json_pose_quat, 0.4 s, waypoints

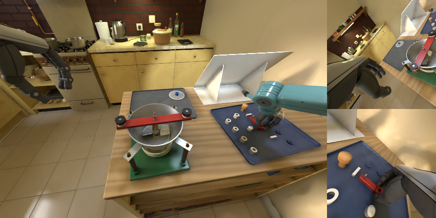R 535 -438 880, 0 0 -100, 12 -99 0, 19, tips 15 29 125, 24 62 126, 6 63 126. L 382 244 1163, 0 -1 -100, -99 14 0, 36, tips 15 -21 124, 24 -72 125, 7 -72 125. Base. Camera 179 3 1300, 74 2 -67, 3 -100 0
{"right": {"position": [0.535, -0.438, 0.880], "rotation": [0.000, -0.998, -0.061, 0.001], "gripper": 0.019, "thumb": [0.015, 0.029, 0.125], "index": [0.024, 0.062, 0.126], "middle": [0.006, 0.063, 0.126]}, "left": {"position": [0.382, 0.244, 1.163], "rotation": [0.001, 0.656, -0.755, 0.003], "gripper": 0.036, "thumb": [0.015, -0.021, 0.124], "index": [0.024, -0.072, 0.125], "middle": [0.007, -0.072, 0.125]}, "base": [0.000, 0.000, 0.000]}

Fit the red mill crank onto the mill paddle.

{"right": {"position": [0.535, -0.436, 0.887], "rotation": [0.000, -0.998, -0.069, 0.001], "gripper": 0.002, "thumb": [0.016, 0.047, 0.119], "index": [0.023, 0.054, 0.123], "middle": [0.006, 0.056, 0.122]}, "left": {"thumb": [0.016, -0.021, 0.124], "middle": [0.006, -0.072, 0.125]}}
